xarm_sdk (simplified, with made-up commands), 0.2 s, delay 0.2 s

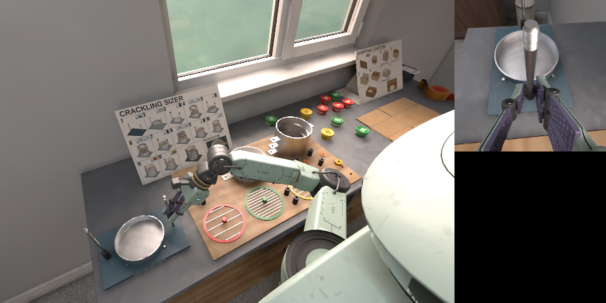R 613 171 83, 6 68 -73, 100 -8 0, 18. Base. Camera 180 211 736, 64 -35 -69, -48 -88 0
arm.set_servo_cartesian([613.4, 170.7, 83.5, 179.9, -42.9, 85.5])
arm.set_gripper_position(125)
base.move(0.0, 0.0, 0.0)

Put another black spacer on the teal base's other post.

arm.set_servo_cartesian([613.0, 170.0, 43.6, 179.8, -42.7, 85.5])
arm.set_gripper_position(58)
